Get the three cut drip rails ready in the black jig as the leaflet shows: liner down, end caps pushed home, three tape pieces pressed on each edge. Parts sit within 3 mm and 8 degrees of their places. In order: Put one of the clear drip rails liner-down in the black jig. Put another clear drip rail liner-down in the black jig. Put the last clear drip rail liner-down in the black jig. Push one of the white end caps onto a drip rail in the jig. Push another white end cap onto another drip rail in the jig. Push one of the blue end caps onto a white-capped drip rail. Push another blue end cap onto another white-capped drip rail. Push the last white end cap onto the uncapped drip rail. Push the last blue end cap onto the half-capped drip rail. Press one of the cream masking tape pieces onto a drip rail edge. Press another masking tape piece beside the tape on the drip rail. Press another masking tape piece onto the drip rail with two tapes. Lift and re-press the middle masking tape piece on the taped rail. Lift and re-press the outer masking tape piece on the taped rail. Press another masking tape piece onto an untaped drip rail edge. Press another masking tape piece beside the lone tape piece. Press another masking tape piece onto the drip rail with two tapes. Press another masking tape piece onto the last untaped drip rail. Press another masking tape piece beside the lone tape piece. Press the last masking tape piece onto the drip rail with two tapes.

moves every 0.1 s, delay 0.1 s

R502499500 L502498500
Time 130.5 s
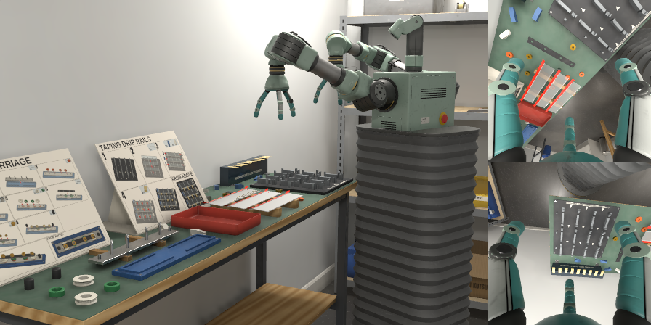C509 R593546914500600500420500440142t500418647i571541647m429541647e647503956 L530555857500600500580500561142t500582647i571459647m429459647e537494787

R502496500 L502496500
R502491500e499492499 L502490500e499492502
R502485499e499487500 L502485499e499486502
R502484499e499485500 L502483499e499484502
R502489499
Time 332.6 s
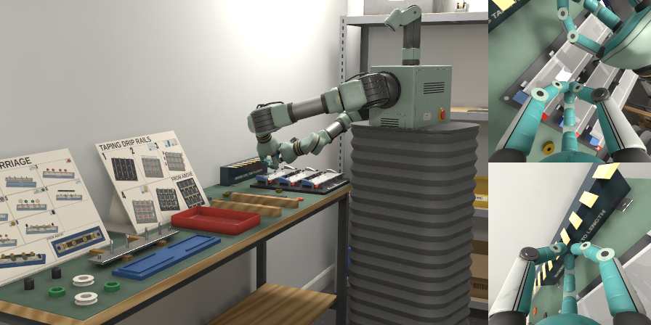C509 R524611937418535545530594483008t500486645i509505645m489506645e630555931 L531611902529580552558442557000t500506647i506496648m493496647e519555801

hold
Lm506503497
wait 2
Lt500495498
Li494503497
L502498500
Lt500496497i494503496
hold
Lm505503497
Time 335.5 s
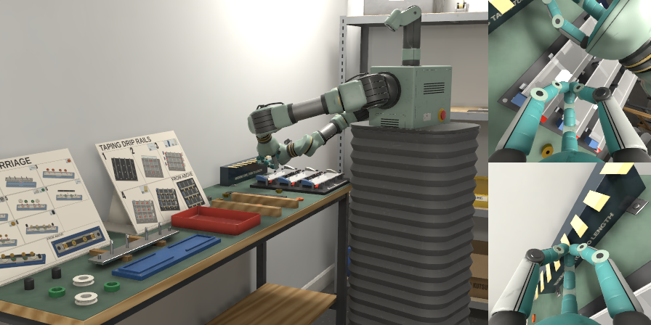C509 R517613940417534545530594483000t500491647i506504646m493504646e625555928 L531611902529580553557441557000t500507647i506496647m493496647e520555801

R505487498i493496496
R510482496 Lt500496498
R521482491499500499500
R533484486499500498500 L503498500
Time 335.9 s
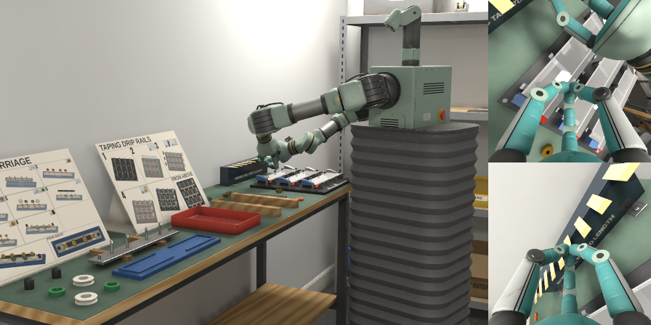C509 R519609940417534545530594483000t500491647i506504646m494504646e626553929 L531612903529580553557441557000t500507647i506496647m493496647e520555801

R550492485497500493500e527483523 L505499505
R563498486494500489500e533479526 L508500512
R572504489492500485500 L514501524
R575509491491500483500 L519502534
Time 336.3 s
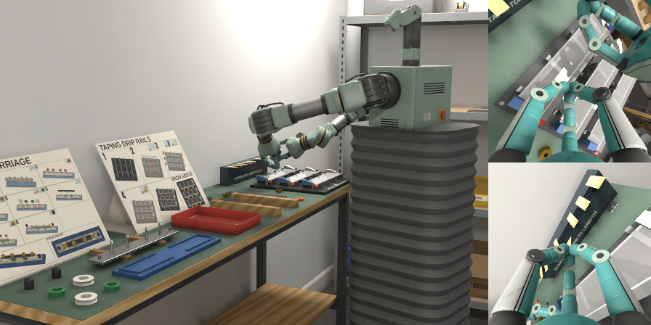C509 R534607935420542543537591480000t500491647i506504646m494504646e634548936 L532612905529580553557441557000t500507647i506496647m493496647e520555802

R567514493492500486500 L524502541
R555517494494500489500 L524502542
R538518495 L521502535
R524514496 L516501526
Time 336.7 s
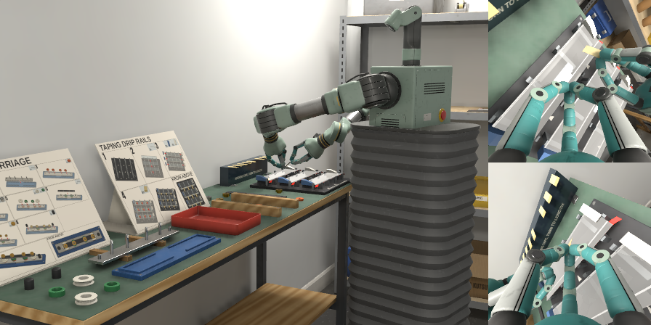C509 R555612933428557539550582472000t500491647i506504646m494504646e647543943 L539613917529580553557441557000t500507647i506496647m493496647e524556814

R513509497 L509500515
hold
hold
hold
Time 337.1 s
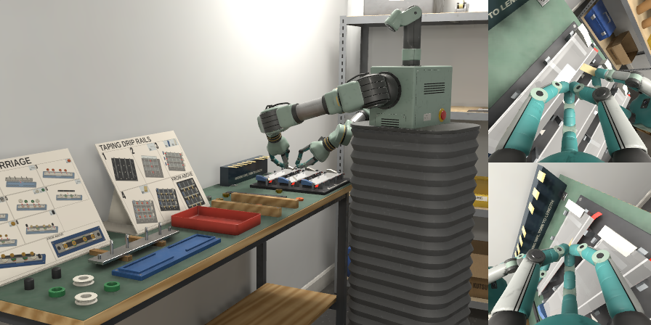C509 R559616932429559539551581472000t500491647i506504646m494504646e651545944 L542613923529580553557441557000t500507647i506496647m493496647e528557821

hold
Li495502497
hold
R500498499
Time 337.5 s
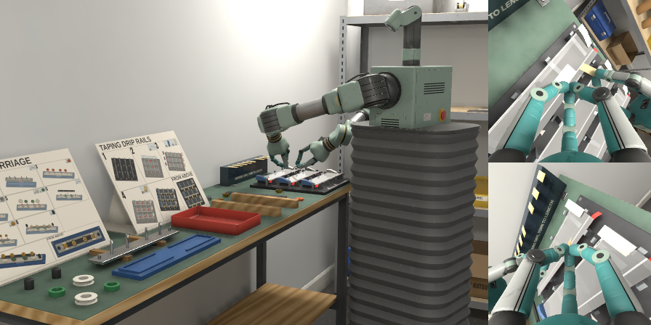C509 R560616932429559539551581472000t500491647i506504646m494504646e651545944 L542613923529580553557441557000t500507647i506496647m493496647e528557821

hold
hold
R501502498 L506500506
R503505497500501499500 L510502513m505502497
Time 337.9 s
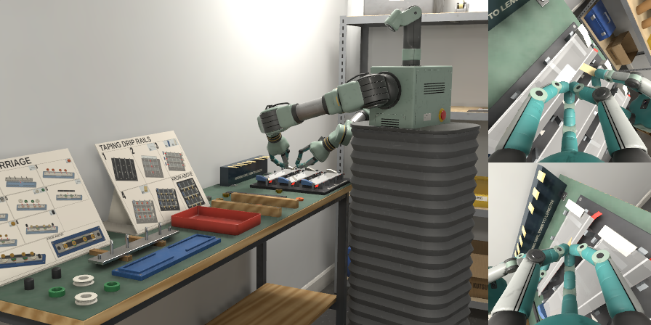C509 R559616932429559539551581472000t500491647i506504646m494504646e651545944 L542613923529580553557441557000t500507647i507495647m494496647e528557821

R504507496 L516504523
R505507497 L518505527
R504506497 L519506527
R503505498 L517506523
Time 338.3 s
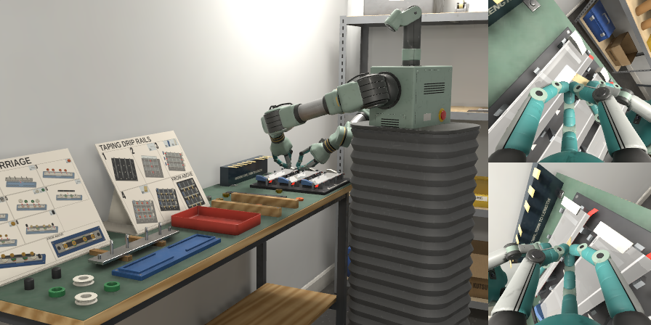C509 R560618931430559539552581471000t500491647i506504646m494504646e650546944 L547615930529580553557441557000t500507647i507495647m494495647e531558827

R502502498 L514507516
L511507510
L507507505
L505506501
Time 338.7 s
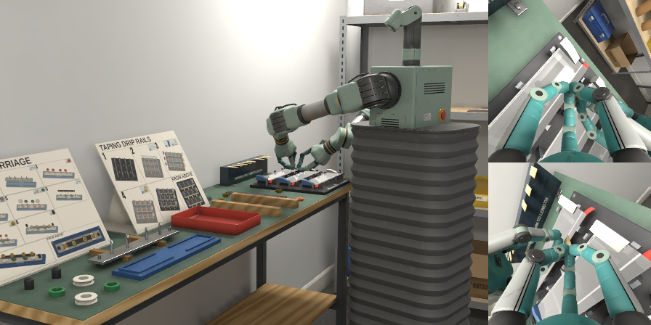C509 R561619931430559539552581471000t500491647i506504646m494504646e650548944 L551618936529580553557441557000t500507647i507495647m494495647e537559834

L503505499500500500500
L503504498
hold
L502502498
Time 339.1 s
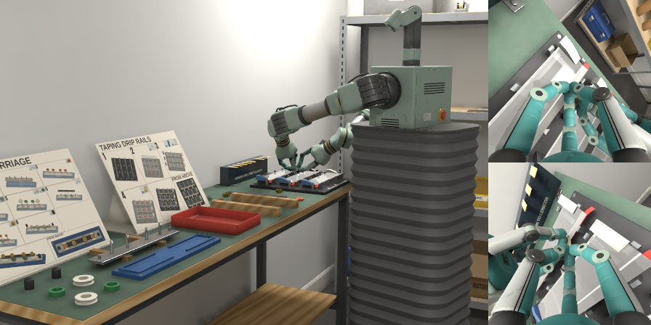C509 R561619931430559539552581471000t500491647i506504646m494504646e651548944 L552620936529580553557441557000t500507647i507495647m494496646e538560835

Lt500497498m504502498
hold
hold
Rt500505498i495497497m505497497 L502501498
R501498499t500499499i501500499m500500499 Lm503501498
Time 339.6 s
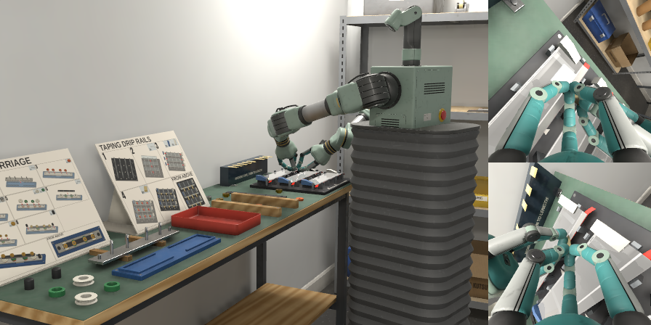C509 R561619931430559539552581471000t500491647i506504646m494504646e650548944 L552620936529580553557441557000t500507647i507496647m494497646e538560835

R501497499t500493499i507504500m493504500
R501496499t500491499i509505500m491505500 Lt500497498m503500499
Rt500492500i510506501
R503495499t500496501i510505502
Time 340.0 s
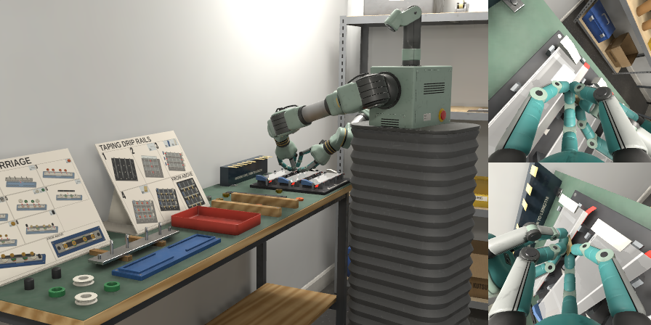C509 R560619931429559539552580471011t500484646i509507645m488507646e650548944 L551620936529580553557441557000t500508646i507496647m494497646e538560835

R508496498i510504502 L503502498i495502497
R512496496i509502501 L503503498
R516496494i509502501 L503504497t500497498
R518494493i504500500 L503504497
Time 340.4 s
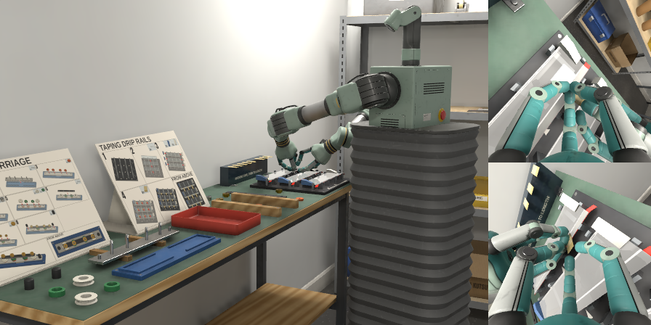C509 R562618930430559539552580471021t500482647i517510647m485509646e651547944 L551620936529580553557441557000t500508646i507496647m495497645e538560835

R513489493i498499500 Lm502499499
R509485495i496498500e503490503 L503504498499500500500
R504486496e500490502 Li495501498m501498500
Ri498499500e499493501 Lt500497498
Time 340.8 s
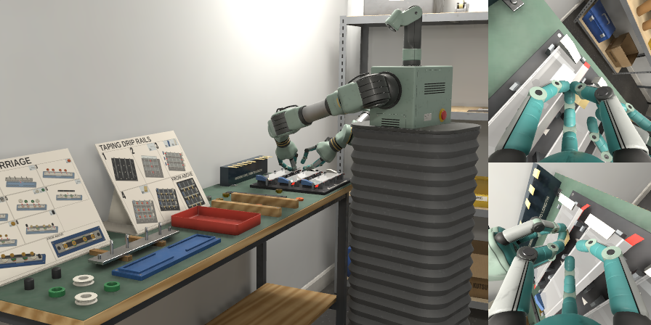C509 R566615928430559539552581471021t500482647i517509647m485509646e654547945 L552620936529580553557441557000t500509646i508497647m496498645e538560835

hold
R501498500i499500500
Lm501497500
Lt500498498i496501497
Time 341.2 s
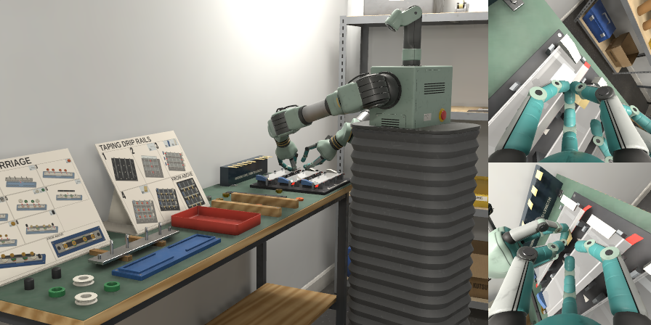C509 R567614928430559539552581471020t500482647i516509647m485509646e654545946 L552620936529580553557442557000t500509646i508496647m496498645e538560835

hold
L502503498t500498499i496501498
L501499499
L499493498
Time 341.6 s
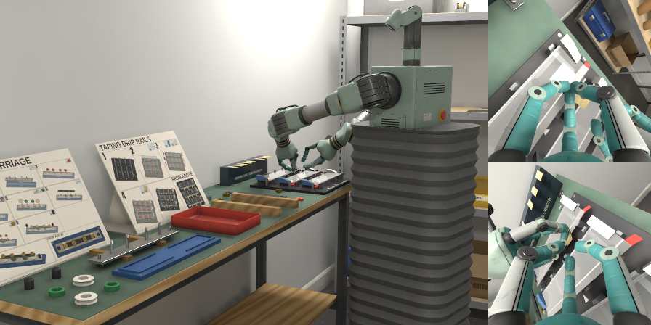C509 R567614928430559539552581471020t500482647i516509647m485509646e654545946 L552620936529580553557442557000t500509645i508497646m496498644e538560835

L494486494
R500498499t500501499 L487479487m501497500
R497493499t500505498i495497498m504498498 L478478471500502500500
R492488499501500501500t500502500i498499500m502499500 L470481454500504499500t500505501i501499501m497496502
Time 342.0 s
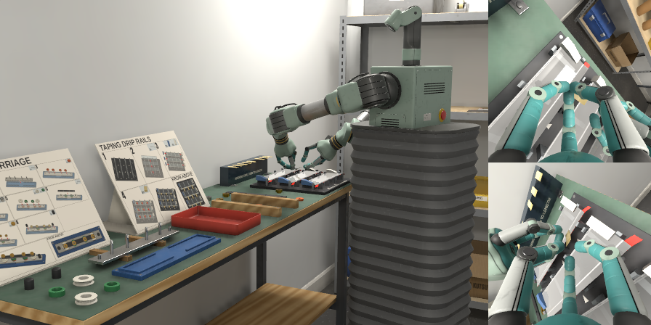C509 R567614928430559539552580471019t500482647i516509647m485509646e654545946 L549617934529580552557442558000t500508645i507496646m494495645e536558834

R476486497502500504500t500503499i496498498m503498499 L465487438499506498500t500503501i500500501m498497502
R458487495504500507500t500504498i494497497m505497497 L461491430499508498500t500502501
R440492492506500511500t500499501i501501501m499500501 L461493426498509497500m501501500
R429496490507500513500t500498501e449520473 L461495427498509497500t500499500i498501499m502503499
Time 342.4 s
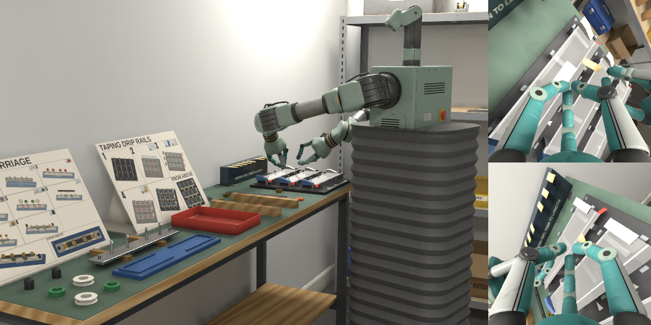C509 R558610928427555541548583473009t500487645i510506644m489506644e650544944 L538612916533580550560442554005t500511646i508496647m492491647e526556819

R425499489507500514500i504502502e447525467 L467496437498508497500t500498500
R425500490507500514500m499501501e447523463 L475496451499506498500t500501499i498501498m500502498
R434501496506500512500 L486497470t500498498i494503496m505503496
R445502503 L494497485t500497500i498500500m503502500
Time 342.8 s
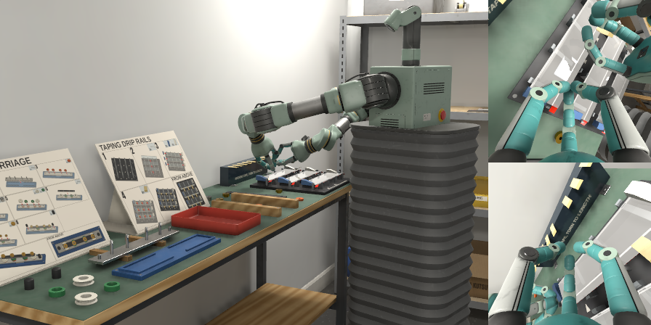C509 R533610925420541544535591480016t500484646i514508647m486508647e634551935 L527612896539580546563441550002t500511646i507497646m493494646e519554802

R461503508502500505500 Lt500498501m501500501
R473502509 Lm501500501
R486501507 Lt500496500m503501500
Li497501499
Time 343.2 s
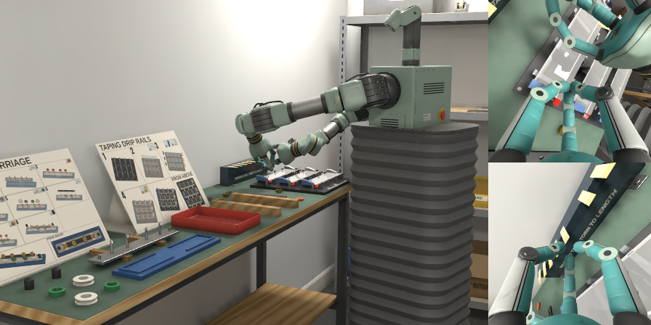C509 R520611928418535546530594482016t500484646i514508647m486508647e624555927 L526611894540580545563440550001t500509647i507496647m493494647e519553799

Lt500498499i496502498m503502498
Lt500497498i493504497m506503497
Lt500497498
Li493503497m506503497
L502499500
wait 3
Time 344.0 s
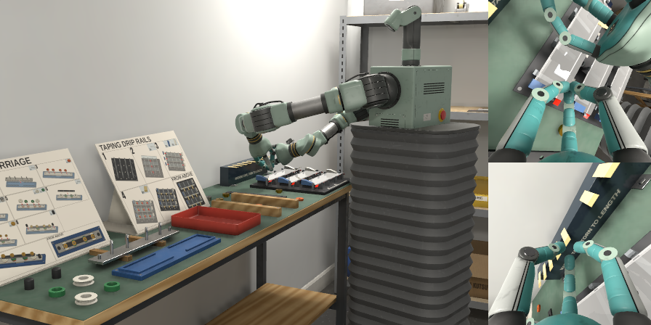C509 R519611928418535545530594482016t500484646i514508647m486508647e623555926 L526611894540580545563441550000t500508647i506496648m494495647e519553799

Lm505503497
hold
R503499500 Li494503496
Lm505502497
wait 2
R498500502500499500500
R494502504
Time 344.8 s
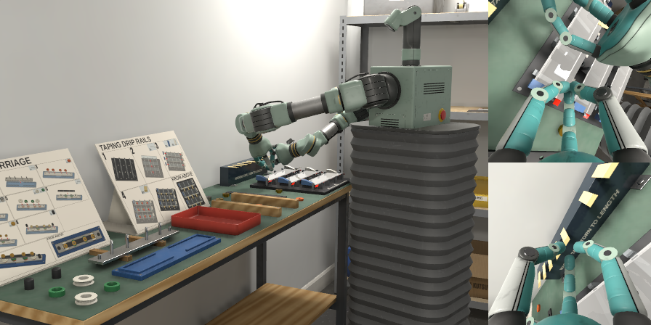C509 R519611928418535545530594482016t500484646i514508647m486508647e623555926 L526611894540580545563441550000t500508647i506497647m494495647e519553799

R489503507 Li495503497
R487503508501499500500 Lm504502497
R488502507
R490501506
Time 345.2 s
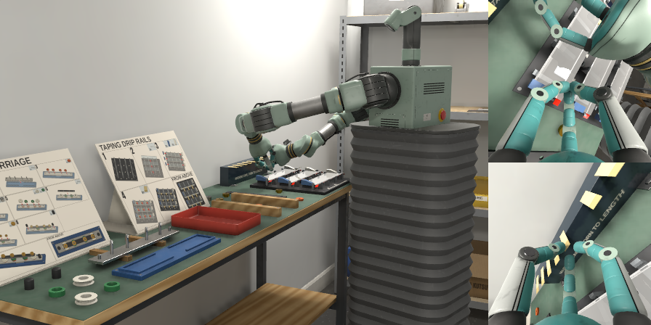C509 R515612930417534545530594483016t500484646i514508647m486508647e622555925 L526611894540580545563441550000t500508647i506497647m494495647e519553799

hold
R498499502
Lt500497498
Rt500504500i497498500m504498500
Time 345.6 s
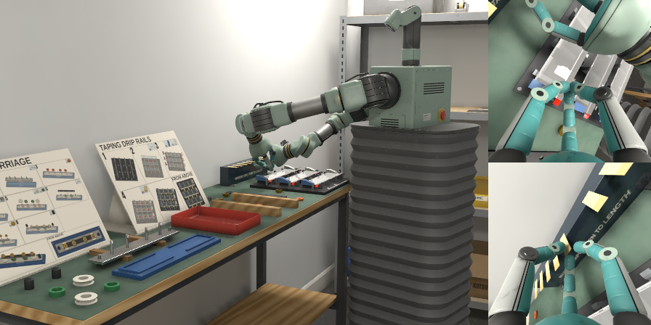C509 R513613932417534544530594484016t500484646i514508647m486508647e620556923 L526611894540580545563441550000t500508647i506497647m493495646e519553799

Ri496498500m504497500
Rt500505500i496498500m505497500
Rt500505500i496497500m505497500
Rt500504500i496497500m505497500
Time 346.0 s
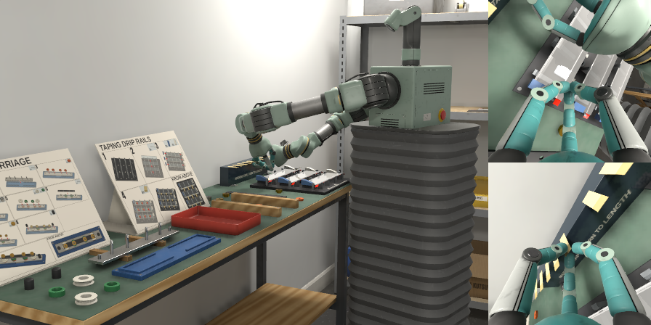C509 R513613932417534544530594484007t500488646i511506647m490506647e620556923 L526611894540580545563440550000t500508646i506497647m493495646e519553799

Rt500501500i496497500m505497500
Rt500499500i495497500 Lt500498499i495502497
Rt500503499i497498498m504498498
Rt500507497i493497495m507496495
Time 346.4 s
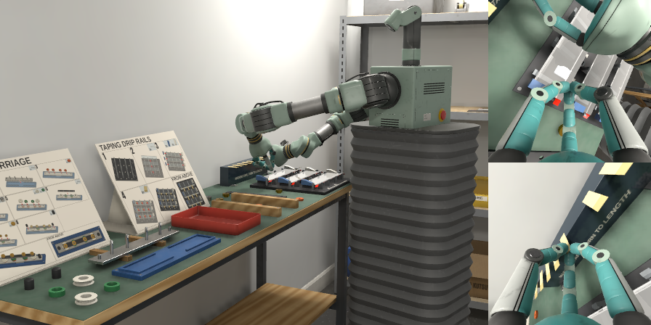C509 R513613932417534544530594484002t500489647i508504648m494504648e620556923 L526611894540580545563441550000t500508646i506497647m493495646e519553799

Ri493497495m508496495
Rt500508497i493496496m508495495
R502496499t500507497
R503493499
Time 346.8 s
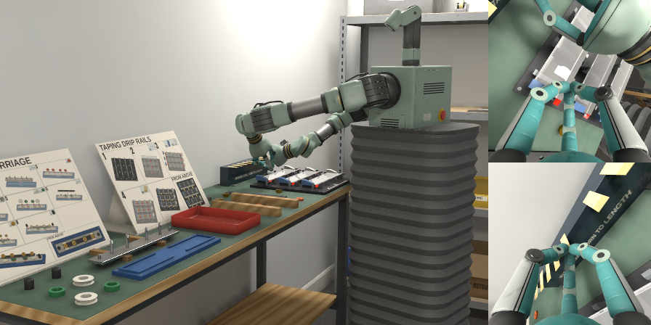C509 R513613932417534544530594484000t500490647i507504646m495503647e620556923 L526611894540580545563440550000t500508646i506496647m493495646e519553799

R505487498 Lm504502498
R509483496
R520481491499500499500e508486513
R531484486499500498500e514486517 L502498500i496502498
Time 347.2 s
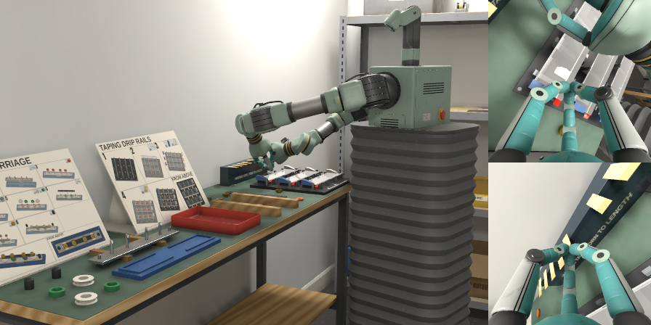C509 R514609931417534544530594484000t500491647i507504646m494503647e621554924 L526612894540580545563440550000t500508646i506496647m493495646e519553799

R545491479496500494500e520486521 L504499505
R557499474494501489500e523485522 L508500511
R564504472492501485500 L513502521
R566509472491501483500 L517504528
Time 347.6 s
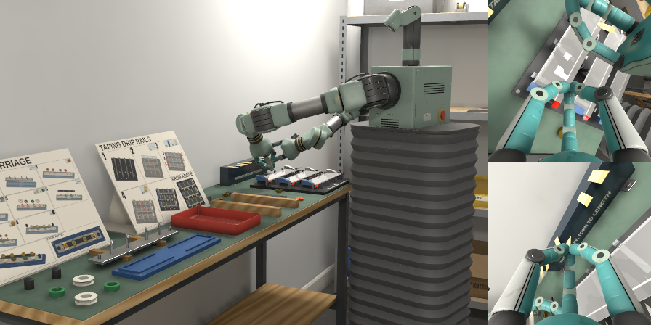C509 R528607924420542543537591479000t500491647i507504646m494503647e627549931 L527612896540580545563440550000t500508646i506496647m493495646e519554800

R559513475492500485500 L517504528
R548517479494500489500 L514503523
R534518485 L509501513
R521515490 L505499506500500500500m503502498
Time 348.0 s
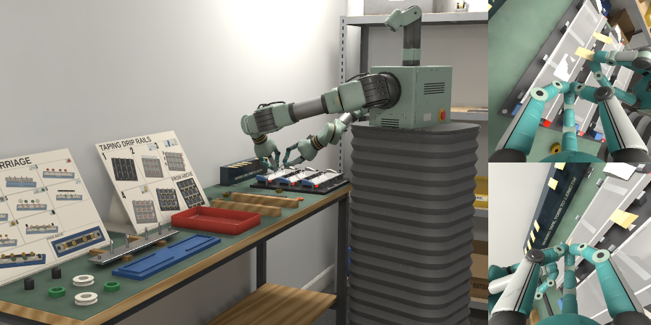C509 R546612916428557539550582472000t500491647i507504646m494503647e634546936 L532613904540580545563441550000t500508646i506496647m493495646e522555808

R511509494
hold
hold
hold
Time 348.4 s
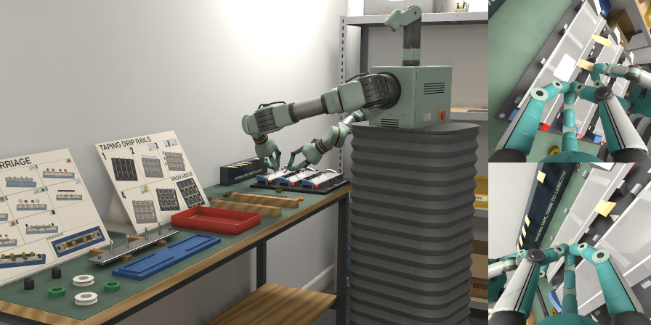C509 R550616914429559539551581471000t500491647i507504646m494503647e636549937 L532613905540580545563441550000t500508646i506496647m493495646e522555810

Lm504502498
hold
hold
hold
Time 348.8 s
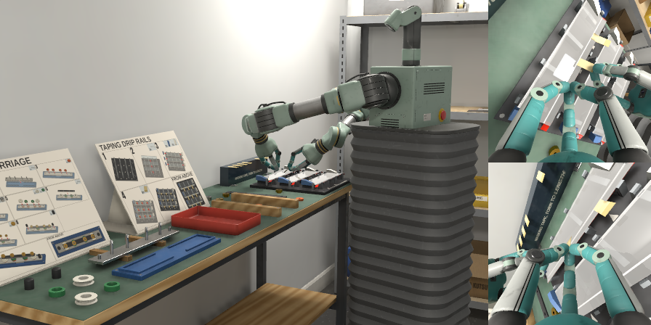C509 R550616914429559539551581471000t500491647i507504646m494503647e636550937 L532613905540580545563440550000t500508646i506496647m493495646e522555810

hold
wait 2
R502502498 L506500506
R503504497500500499500 L511502514
R504507496 L516504523
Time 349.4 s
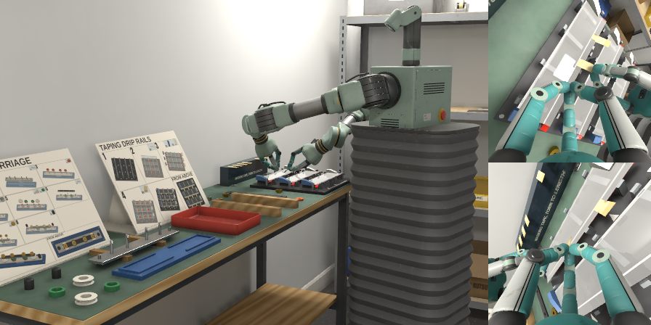C509 R550616914429559539551581471000t500491647i507504646m494503647e636550937 L533613906540580545563440550000t500508646i506496647m493495646e522555810

R505506497 L519505528
R504506497 L519506527
R504504498 L518506524
L515506517
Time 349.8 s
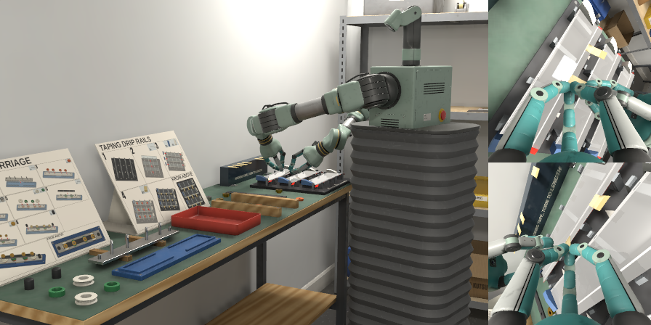C509 R551619913429559539552581471000t500491647i507504646m494503647e636551936 L538616915540580545563440550000t500508646i506496647m493495646e526556818

L512506511
L508507505
L505507501
L504506499
